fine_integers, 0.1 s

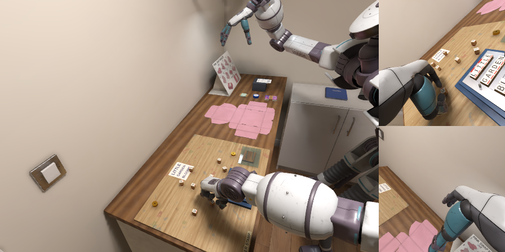R 619 -311 1376, 0 0 -100, 100 0 0, 119, tips 21 -14 152, 30 130 154, 6 130 155. L 695 392 907, 1 0 -100, -81 58 -1, 10, tips 24 -37 133, 26 -80 136, 9 -54 93. Base. Camera 642 915 1644, 19 -81 -56, -98 -18 -8
61913,-31089,137550,22194,22204,37,11900,2127,-1356,15191,2995,12956,15361,573,13025,15452,69476,39151,90666,-14328,27910,-87,953,2397,-3722,13296,2586,-7986,13588,885,-5445,9287,0,0,0

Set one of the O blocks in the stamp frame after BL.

61967,-31087,137521,22196,22206,33,11900,2124,-1353,15192,2996,12954,15362,572,13023,15453,70140,38288,89576,-14333,27931,26,1042,2401,-3702,13335,2585,-7987,13490,885,-5449,9302,-3,1,-3
